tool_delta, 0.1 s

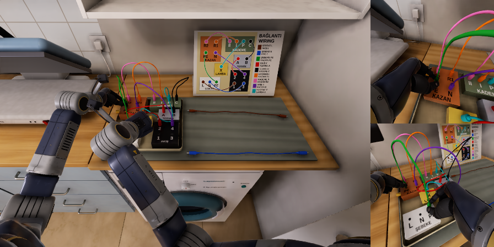R -190 460 400, -44 80 41, 66 -2 75, 2, tips 14 34 125, 16 56 126, 7 45 64, -10 43 56, -22 42 51. L -266 476 542, 53 79 32, 50 2 -86, 0, tips 20 -37 125, 19 -58 127, 6 -45 63, -10 -43 56, -22 -42 51. Base. Head 0 48. Camera 1454, 0 75 67, 100 0 0

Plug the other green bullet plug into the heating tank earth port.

R500500500500500500498t502510497i502489497m500500500r500500500l500500500 L500500500t499484494i500520492m500500501r500500500l501501501
